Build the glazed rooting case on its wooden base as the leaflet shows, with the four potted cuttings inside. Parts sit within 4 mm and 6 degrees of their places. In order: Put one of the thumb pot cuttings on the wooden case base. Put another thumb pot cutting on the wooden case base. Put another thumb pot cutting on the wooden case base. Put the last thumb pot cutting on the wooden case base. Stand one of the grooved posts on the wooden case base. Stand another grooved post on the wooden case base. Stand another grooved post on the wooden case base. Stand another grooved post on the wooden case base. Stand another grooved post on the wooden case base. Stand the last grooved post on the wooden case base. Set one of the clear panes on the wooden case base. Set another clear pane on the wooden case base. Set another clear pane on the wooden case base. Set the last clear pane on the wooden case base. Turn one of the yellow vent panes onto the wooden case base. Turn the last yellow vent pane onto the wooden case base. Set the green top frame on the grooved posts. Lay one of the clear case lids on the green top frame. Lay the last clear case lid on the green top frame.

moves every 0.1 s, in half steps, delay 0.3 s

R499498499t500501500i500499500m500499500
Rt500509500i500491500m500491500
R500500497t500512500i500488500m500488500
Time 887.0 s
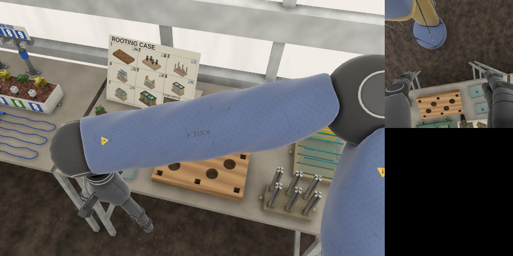C552 R450688336499600501412499548152t500408677i515590678m485590678e556575323

Rt500511500i500489500m500489500
Rt500509499i500490499m500490499
Rt500507499i500489499m500489499
R497500497t500506500i500489500m500489500
Rt500506500i500488500m500488500
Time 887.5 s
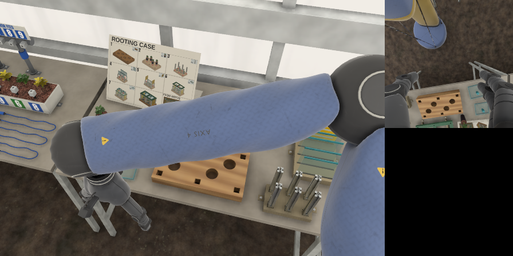C552 R450688336499600500412499548134t500421677i515577679m485577679e556575323

Rt500507500i500488500m500488500
Rt500508500i500488500m500488500
R499496496t500508500i500488500m500488500
Rt500509500i500488500m500488500
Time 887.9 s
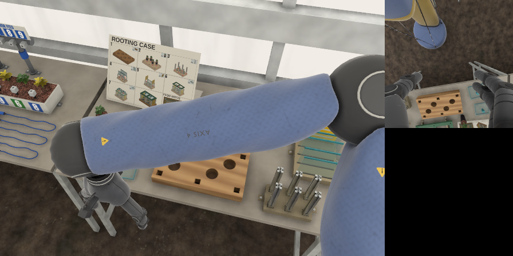C552 R450688336499600500412499548112t500429677i515563678m485563678e556575323

Rt500509500i500495500m500495500
Rt500509500i500495500m500495500
Rt500509500i500496500m500496500
Rt500510500
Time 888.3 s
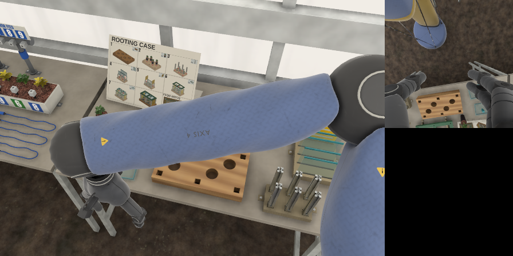C552 R450688336499600500412499548088t500439677i515549678m485549678e556575323

R499494499t500501500i500498500m500498500
R499486499t500509499i500491499m500491499e501488501
R499474499t500504500i500499500m500499500e501476501
R497464497t500512499i500493499m500493499e501466501
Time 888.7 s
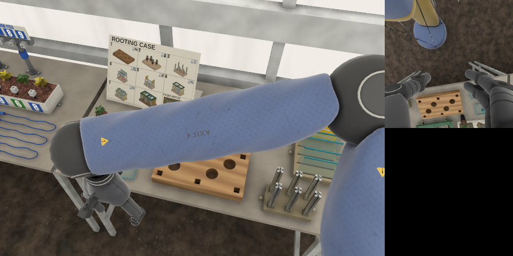C552 R450688336499600500412499548073t500450677i515545678m485545678e556575323

R499458496t500500501i500504500m500504500e503462500
R500448497t500498500e504456499
R499444499e504454499
R499448499e503456500
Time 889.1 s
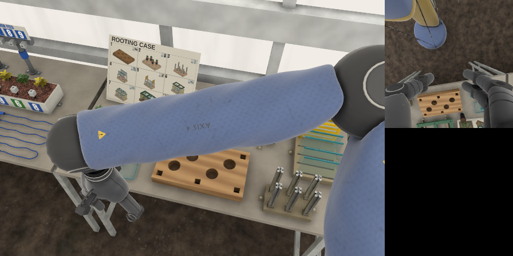C552 R450682336499600500412499548060t500458676i515540678m485540678e556567323

R499454499e503458500
R499460499e501462501
R499460499e501462501
R499456499e503460500
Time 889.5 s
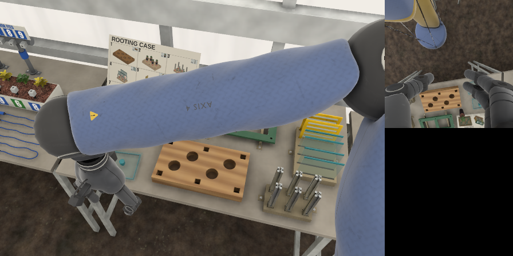C552 R450671336499600500412499548068t500454676i515544678m485544678e556557322

R499458496e503460500
R499458496e504462502
R499460499e503464503
R499458499e503462503
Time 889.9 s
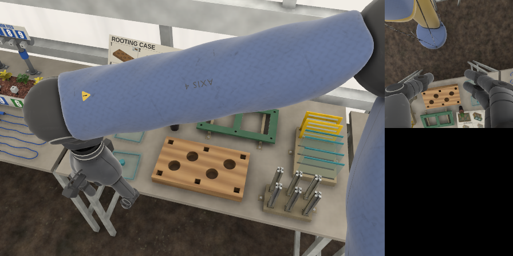C552 R450662336499600500412499548068t500454676i515544678m485544678e556548322

R499456499e503460500
R499460499e503462500
R499460496e503464500
R499462496e503464503
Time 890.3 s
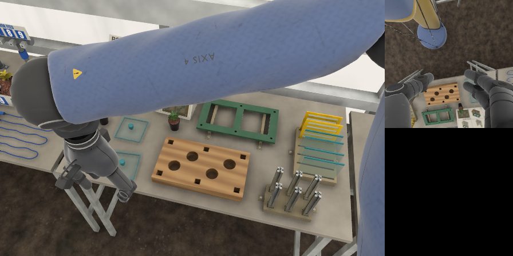C552 R450653336499600500412499548068t500454676i515544678m485544678e556540322

R499458499e503460503
R499458499e503460503
R499462499e503462503
R499474496e501472504
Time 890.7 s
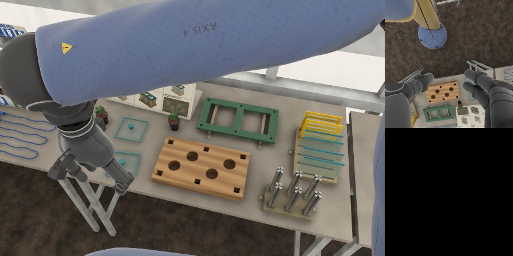C552 R450645336499600500412499548068t500454676i515544678m485544678e556531322

R499484496e501486504
hold
hold
hold
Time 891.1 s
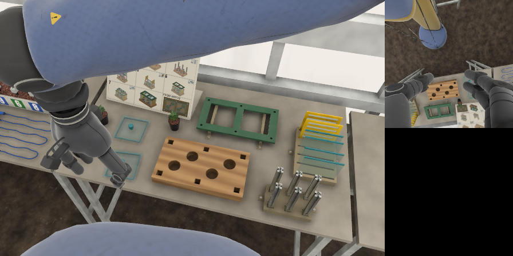C552 R450638336499600500412499548068t500454676i515544678m485544678e555525323

hold
hold
B500502501
B502509503
B504518506
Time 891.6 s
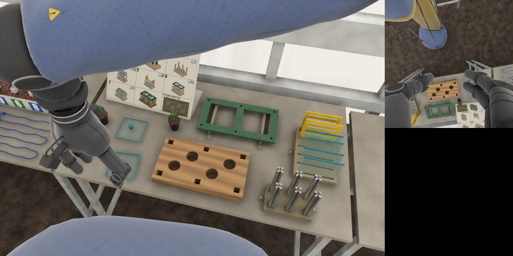C552 R450638336500600500412499548068t500454676i515544678m485544678e556525323

B506527510
B508536513
B509544516
B510550519
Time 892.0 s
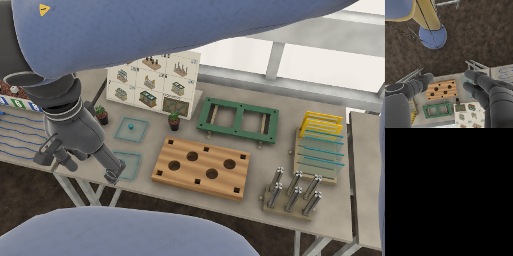C552 R444638339499600501411499546068t500454676i515544678m485544678e548525329

R497498497 B511555521
B512559522
B513561522
B513562522
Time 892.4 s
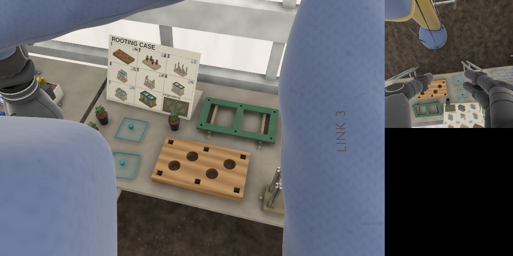C552 R419638351499600500409499541068t500454676i515544678m485544678e525525346

B512561523
B512559522
B512555520
B510550518
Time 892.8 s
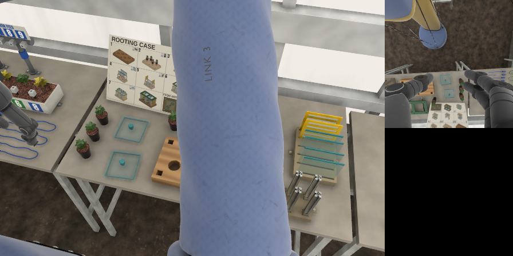C552 R390638364499600500406499535068t500454676i515544678m485544678e496525365

B509543516
B507535513
B506526510
B504516506
